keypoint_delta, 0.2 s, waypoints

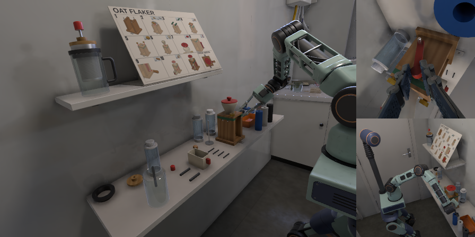R 327 345 975, -80 59 -9, 54 65 -54, 20. Base. Camera 480, -4 33 94, 99 11 0

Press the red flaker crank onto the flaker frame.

R496500496506505495495492506 B500500500
